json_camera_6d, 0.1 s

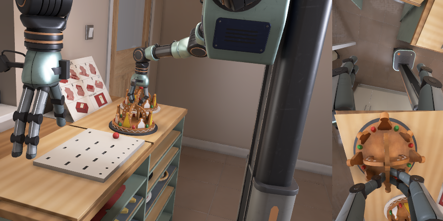R -139 -37 1621, -14 94 30, -95 -21 24, 2, tips 0 -10 145, 12 9 146, -12 9 147. L -215 39 594, -10 95 29, 9 -28 96, 126, tips 0 75 145, 12 -74 147, -12 -74 147. Base. Camera 573, 10 -95 -29
{"right": {"position": [-0.139, -0.037, 1.621], "rotation": [-0.288, 0.257, -0.923, -0.948, -0.213, 0.236], "gripper": 0.002, "thumb": [0.000, -0.010, 0.145], "index": [0.012, 0.009, 0.146], "middle": [-0.012, 0.009, 0.147]}, "left": {"position": [-0.215, 0.039, 0.594], "rotation": [-0.991, -0.119, 0.060, 0.091, -0.281, 0.955], "gripper": 0.126, "thumb": [0.000, 0.075, 0.145], "index": [0.012, -0.074, 0.147], "middle": [-0.012, -0.074, 0.147]}, "base": [0.000, 0.000, 0.000]}

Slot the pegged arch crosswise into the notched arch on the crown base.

{"right": {"position": [-0.139, -0.031, 1.622], "rotation": [-0.288, 0.258, -0.922, -0.948, -0.214, 0.237], "gripper": 0.000, "thumb": [0.000, 0.004, 0.138], "index": [0.012, -0.002, 0.141], "middle": [-0.012, -0.004, 0.141]}, "left": {"position": [-0.215, 0.039, 0.594], "rotation": [-0.991, -0.119, 0.059, 0.091, -0.283, 0.955], "gripper": 0.126, "thumb": [0.000, 0.075, 0.145], "index": [0.012, -0.074, 0.147], "middle": [-0.012, -0.074, 0.147]}, "base": [0.000, 0.000, 0.000]}
